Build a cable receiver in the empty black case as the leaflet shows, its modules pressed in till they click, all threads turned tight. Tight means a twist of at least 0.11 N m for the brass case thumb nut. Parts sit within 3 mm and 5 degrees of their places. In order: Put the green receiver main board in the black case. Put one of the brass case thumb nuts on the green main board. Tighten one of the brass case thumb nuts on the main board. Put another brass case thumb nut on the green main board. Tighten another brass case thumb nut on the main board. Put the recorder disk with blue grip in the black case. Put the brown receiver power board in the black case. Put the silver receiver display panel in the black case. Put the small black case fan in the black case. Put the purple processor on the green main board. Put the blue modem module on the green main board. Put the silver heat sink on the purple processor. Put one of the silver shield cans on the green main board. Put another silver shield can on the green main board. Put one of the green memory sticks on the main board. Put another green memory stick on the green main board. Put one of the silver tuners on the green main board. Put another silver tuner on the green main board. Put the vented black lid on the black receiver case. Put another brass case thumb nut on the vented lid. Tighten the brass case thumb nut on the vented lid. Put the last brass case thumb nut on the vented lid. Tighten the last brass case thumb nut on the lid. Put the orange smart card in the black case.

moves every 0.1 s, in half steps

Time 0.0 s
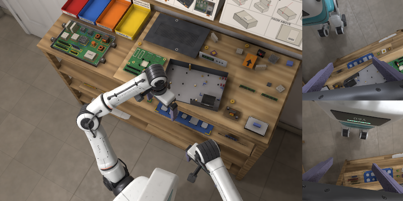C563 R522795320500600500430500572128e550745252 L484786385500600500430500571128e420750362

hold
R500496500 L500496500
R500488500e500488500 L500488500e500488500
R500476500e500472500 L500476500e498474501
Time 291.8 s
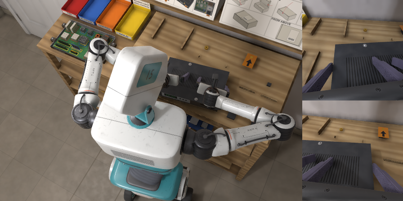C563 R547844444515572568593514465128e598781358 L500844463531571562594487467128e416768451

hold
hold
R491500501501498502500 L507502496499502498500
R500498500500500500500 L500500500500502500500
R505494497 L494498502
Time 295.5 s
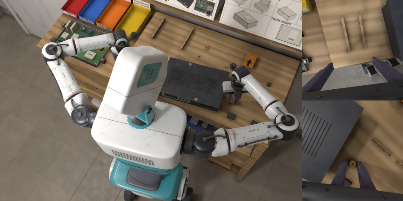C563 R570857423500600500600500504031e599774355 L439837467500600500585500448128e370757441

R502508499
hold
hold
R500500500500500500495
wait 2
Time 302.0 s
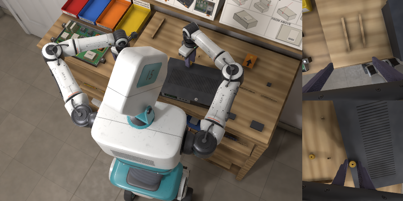C563 R519842475500600500434500425027e557768410 L439837467500600500585500448128e370757440

R500500500500454500500
R500500500500414500500
R500500500500396500500
R500500500500394500500
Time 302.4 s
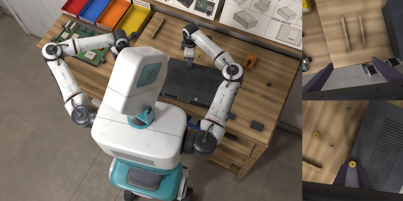C563 R519842475500600500492500400027e557768410 L439837467500600500585500448128e370757440

R500500500500394500500
R501500502500392500500
R501500502500392500500
R500500500500394500500
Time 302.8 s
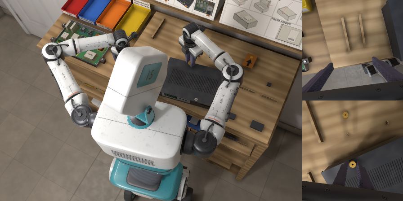C563 R519842475500600500568500426027e557769410 L439837467500600500585500448128e370757440

R499500498500394500500
R500500500500392500500
R500502500500392500500
R500502500500394500500
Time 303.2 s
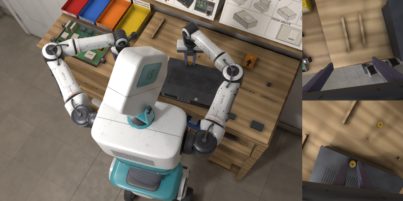C563 R519842475500600500600500500027e557770410 L439837467500600500585500448128e370757440

R500500500500394500500
R500500500500394500500
R500500500500394500500
R500500500498394501500
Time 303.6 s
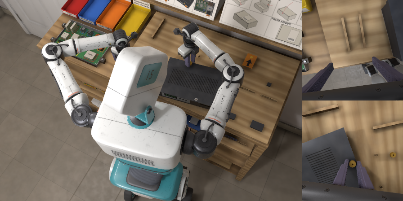C563 R519842475500600500569500573027e557771410 L439837467500600500585500448128e370757440

R500502500498392501500
R500502500500392500500
R500500500500394500500
R500500500500394500500
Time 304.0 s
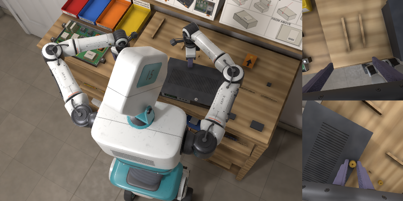C563 R519842475500600500493500600027e557772410 L439837467500600500585500448128e370757440

R500500500500394500500
R500500500500394500500e500496500
R500500500500392500500
R500500500500392500500
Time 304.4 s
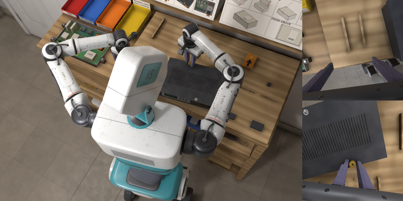C563 R519842475500600500422500563027e558771410 L439837467500600500585500448128e370757441

R500502500499394498500
R501500502499394498500
R500500500500394500500
R500500500500400500495
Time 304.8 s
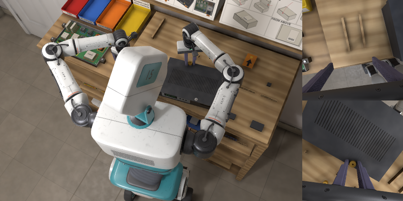C563 R519842475500600500401500487027e557772410 L439837467500600500585500448128e370757441

R500502500500438500500
hold
R500502500500498500500
R500500500500500500495
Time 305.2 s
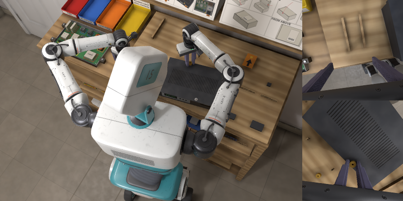C563 R519842475500600500405500469020e557772410 L439837467500600500585500448128e370757441

hold
R502500499500500500495
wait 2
R500500500500546500500
R500500500500592500500
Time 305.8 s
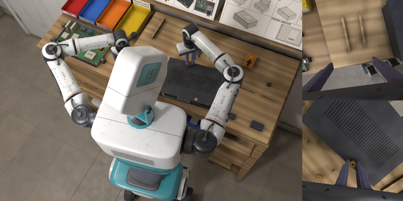C563 R519842475500600500401500483020e557772410 L439837467500600500585500448128e370757441

R500500500500606500500
R500500500500606500500
R500500500500606500500
R500500500500606500500
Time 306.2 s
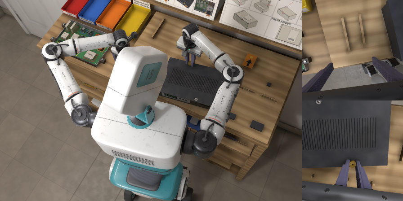C563 R519842475500600500420500560020e557772410 L439837467500600500585500448128e370757441

R500500500500608500500
R500500500500608500500e502492499 Le500502500
R500500500500606500500
R500500500502606499500
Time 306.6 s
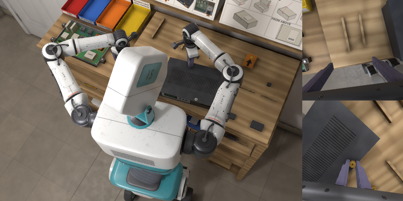C563 R519842475500600500490500599020e557771410 L439837467500600500585500448128e370757441

R500500500502606499500
R500500500500606500500
R500500500500608500500
R500500500502608499500
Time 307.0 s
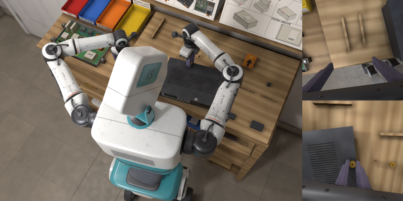C563 R519842475500600500566500575020e557771410 L439837467500600500585500448128e370757441

R500500500502606499500
R501500502500606500500
R501500502500608500500
R501500502502608499500
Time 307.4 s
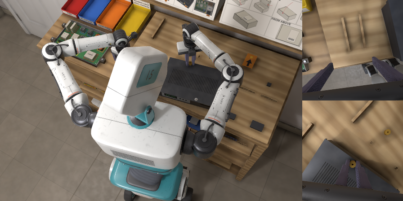C563 R519842475500600499600500503020e557771410 L439837467500600500585500448128e370757440

R501500502502606499500
R501500502502606499500
R501498502502608499500
R501498502502608499500e498488501
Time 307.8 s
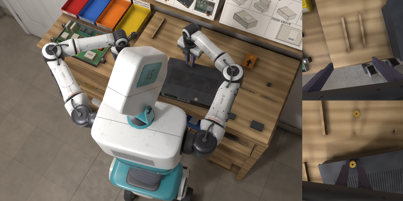C563 R519843475500600500570500429020e557770410 L439837467500600500585500448128e370757440

R501498502500606500500
R501498502500606500500
R501498502501608497500
R503498501501608497500
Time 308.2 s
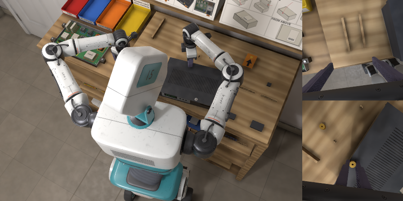C563 R519843475500600500495500400020e557769410 L439837467500600500585500448128e370757440

R503498501500606500500
R502498499500598500510
R502498499500562500507
hold
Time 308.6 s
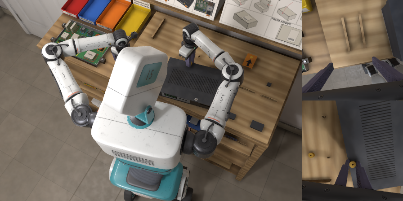C563 R519842475500600500434500425030e557768410 L439837467500600500585500448128e370757441

R500500500
R498502501500492500500
R499500498500454500500
R499498498500414500500
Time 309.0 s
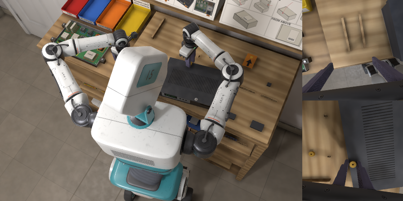C563 R519842475500600500445500416027e557768410 L439837467500600500585500448128e370757440

R500498500500396500500
R500500500500394500500
R500500500500394500500
R500500500500392500500
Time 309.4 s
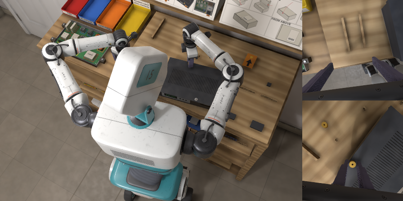C563 R519842475500600500522500403027e557769410 L439837467500600500585500448128e370757441

R500500500500392500500
R500500500500394500500
R500500500500394500500
R500500500500394500500
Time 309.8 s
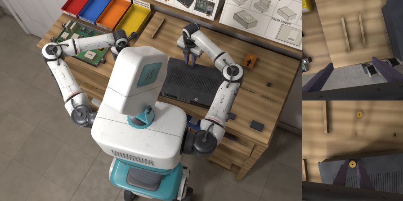C563 R519842475500600500587500450027e557770410 L439837467500600500585500448128e370757440

R500500500500394500500
R500500500500392500500
R500500500500392500500
R500500500500394500500
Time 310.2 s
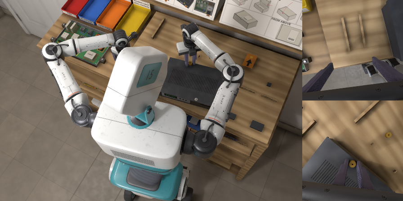C563 R519842475501600500595499530027e557771410 L439837467500600500585500448128e370757440

R500500500500394500500
R500500500500394500500
R500500500500394500500
R500500500500392500500
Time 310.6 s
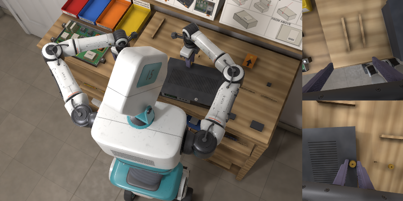C563 R519842475500600500543499590027e558771410 L439837467500600500585500448128e370757440

R500500500499392498500
R500500500499394498500
R498500501498394501500
R500500500498394501500
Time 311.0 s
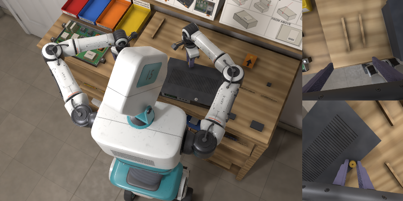C563 R519842475500600500463500593027e557772410 L439837467500600500585500448128e370757440

R500500500500394500500
R500500500500392500500
R500500500500392500500
R500500500499394498500
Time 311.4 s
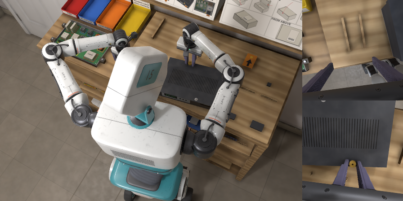C563 R519842475500600500407500536027e558772410 L439837467500600500585500448128e370757440

R500500500499394498500
R500500500500400500495
R500502500500438500500
hold
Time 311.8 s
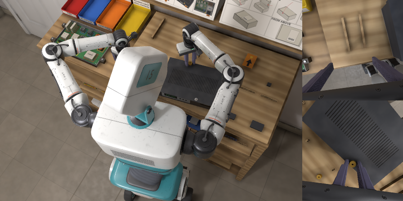C563 R519842475500600500405500470027e557772410 L439837467500600500585500448128e370757440

R500502500
R502502499500500500500
R500500500500500500495
hold
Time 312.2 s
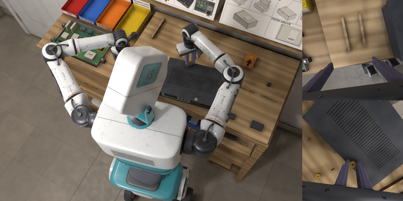C563 R519842475501600500405501469021e557773410 L439837467500600500585500448128e370757440

R500500500500500500495
hold
hold
R500500500500546500500e499492498
R500500500500592500500
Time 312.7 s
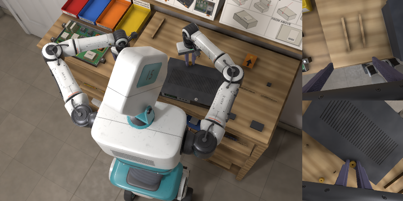C563 R519842475501600500400501493021e557772410 L439837467500600500585500448128e370757440

R501500502500606500500
R501500502500606500500
R501500502502606499500
R501500502502606499505
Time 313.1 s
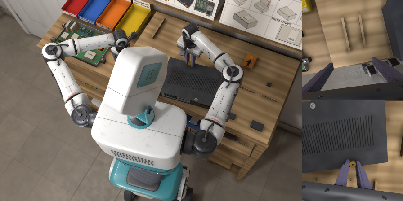C563 R519842475501600500427501568021e557771410 L439837467500600500585500448128e370757440

R501500502502608499500
R501500502500608500500
R500500500501606502500
R500500500502606499500
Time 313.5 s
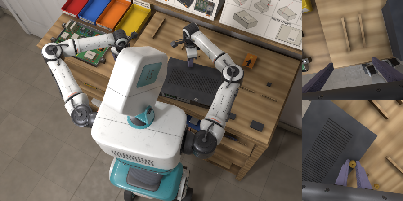C563 R519842475500600500500500600021e557771410 L439837467500600500585500448128e370757440

R500500500502606499500
R500500500500608500505
R500500500501608502500
R500500500501606502505
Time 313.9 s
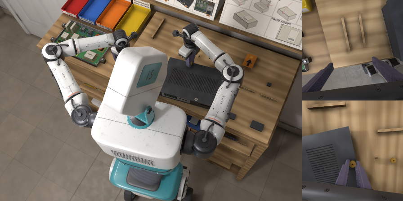C563 R519842475500600500573500568020e557771410 L439837467500600500585500448128e370757440

R500500500500606500500
R501500502500608500500
R501500502502608499500
R501500502502606499500e498488501
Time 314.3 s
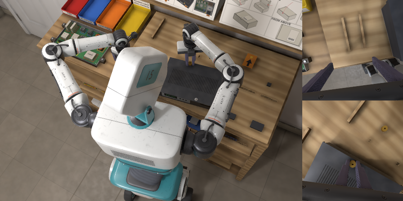C563 R519842475500600500600500492020e557771410 L439837467500600500585500448128e370757440

R501500502500606500500
R501500502500608500500
R501498502502608499500
R501498502502606499500
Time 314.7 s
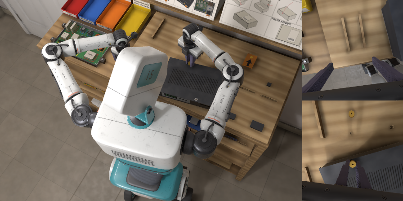C563 R519843475500600500562500422020e557769410 L439837467500600500585500448128e370757440

R501498502500606500500
R501498502500606500500
R503498501500608500500
R503498501500608500500
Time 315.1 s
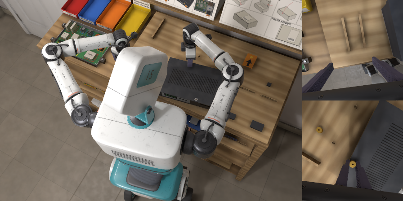C563 R519843475500600500485500401020e557769410 L439837467500600500585500448128e370757440

R503498501499606498500
R503498501499598498510
R502498499502562499507
R502498499502522499500
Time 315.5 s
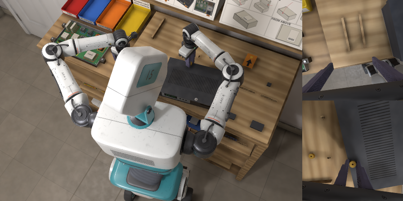C563 R519842475500600501433501426030e557768410 L439837467500600500585500448128e370757440

hold
R499502498497492499500
R500500500497454499500
R498498501500412500500
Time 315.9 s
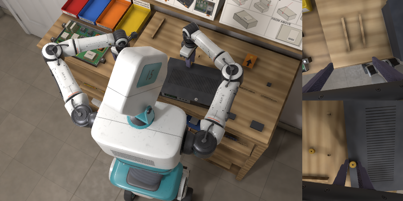C563 R520842475501600500453500412027e557768410 L439837467500600500585500448128e370757440

R497500499500396500500
R500500500500394500500
R500500500500392500500
R500500500500392500500
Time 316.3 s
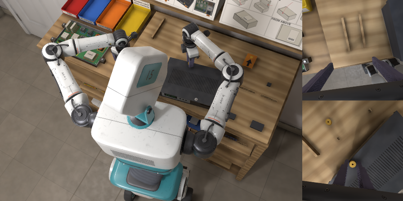C563 R519842475501600500533500406027e557769410 L439837467500600500585500448128e370757440

R500500500500394500500
R500500500500394500500
R500500500500394500500
R500500500500394500500
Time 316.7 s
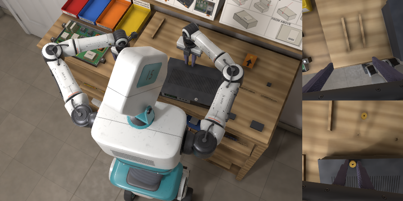C563 R519842475500600500591500459027e557770410 L439837467500600500585500448128e370757440

R502500499500394500500
R502500499500392500500
R500500500500392500500
R498500501500394500500
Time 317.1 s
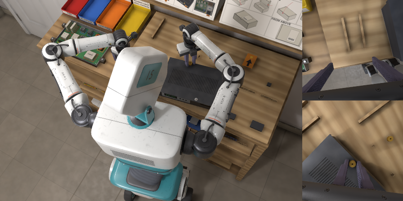C563 R519842475500600500592500540027e558771410 L439837467500600500585500448128e370757440

R498500501499394498500
R500500500499394498500
R500500500498394501500
R500500500498392501500
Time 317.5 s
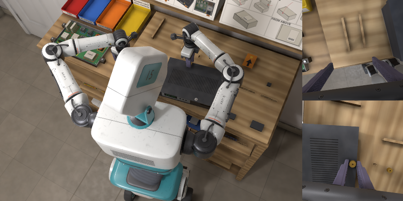C563 R519842475500600500534500594027e557771410 L439837467500600500585500448128e370757440

R500500500500392500500
R500500500500394500500
R501500502500394500500
R500500500500394500500
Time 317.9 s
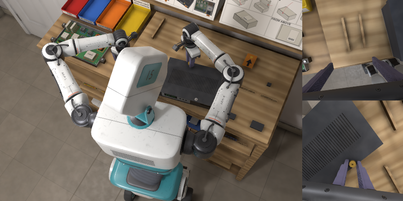C563 R519842475500600500454500589027e557772410 L439837467500600500585500448128e370757440

R500500500500394500500
R500500500499392498500
R500500500499392498500
R500500500500394500500
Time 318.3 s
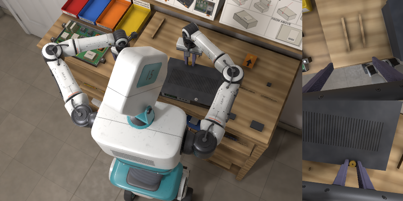C563 R519842475501600500404501526027e557772410 L439837467500600500585500448128e370757440

R502500499498394501500
R502500499500400500495
R500502500500438500500
hold
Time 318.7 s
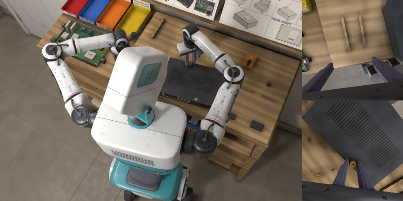C563 R519842475500600500405500469027e558773410 L439837467500600500585500448128e370757440

hold
R500500500500500500495
hold
R500500500500500500495
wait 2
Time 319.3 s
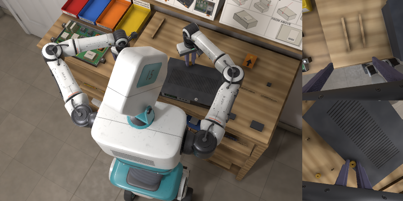C563 R519842475500600500405500469021e557773410 L439837467500600500585500448128e370757440

R500500500500546500500e497492502
R500500500500592500500
R500500500500606500500
R501500502500606500500
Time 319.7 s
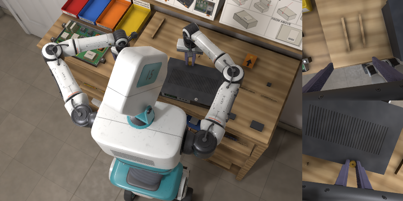C563 R519842475500600500406500533021e557772410 L439837467500600500585500448128e370757441

R501500502500606500500
R501500502502608499500
R501500502502608499500
R500500500500606500500
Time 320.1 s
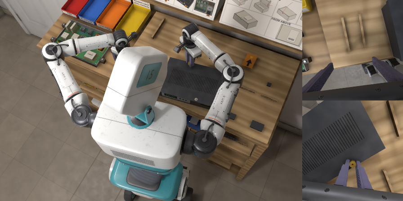C563 R519842475500600500460500592021e557771410 L439837467500600500585500448128e370757441

R500500500500606500500
R500500500500606500500
R500500500500608500500
R500500500500608500500
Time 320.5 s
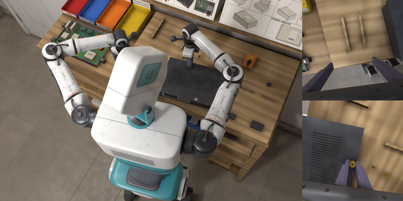C563 R519842475500600500540500592021e557771410 L439837467500600500585500448128e370757441

R500500500500606500500
R500500500500606500500
R500500500500608500500
R500500500502608499500
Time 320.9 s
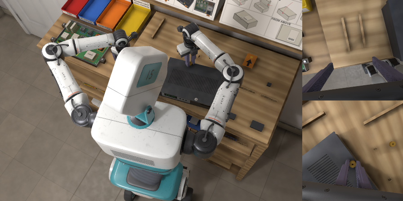C563 R519842475500600500595500533021e557771410 L439837467500600500585500448128e370757441

R500500500502606499500e500492500
R500500500500606500500
R500500500500606500500
R500500500500606500500
